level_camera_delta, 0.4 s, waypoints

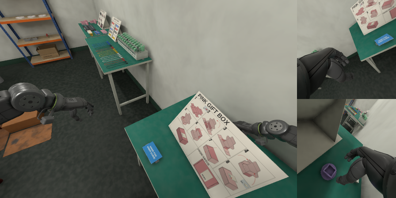R 469 595 314, -3 100 -2, -44 0 90, 58, tips 13 4 105, 20 74 105, 6 74 106, -8 34 56, -18 33 50. L -273 410 299, 0 100 0, -70 0 -71, 31, tips 13 -18 104, 17 -61 105, 3 -61 105, -10 -62 102, -23 -63 91. Base. Camera 681, 0 71 70, 100 0 0

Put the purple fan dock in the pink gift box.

R486544490501507499499t500500500i500500500m500499500r500500500l500500500 L500500500500500500499t500500500i499500500m500499500r500501500l500500500 B500500500
